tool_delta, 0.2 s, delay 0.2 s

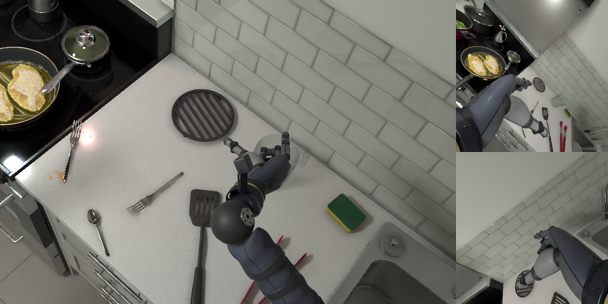R 161 880 561, -22 37 90, 98 4 22, 72, tips 15 -12 123, 16 105 124, 6 43 76, -10 39 70, -22 39 61. L -406 963 582, 96 29 -4, 3 -25 -97, 96, tips 15 12 123, 21 -106 124, 4 -106 125, -13 -107 122, -28 -104 102. Camera 2300, 10 85 51, 99 -12 0

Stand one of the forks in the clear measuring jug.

R497498509500496492501t500500500i500500500m500500498r500501496l500500499 L500500500
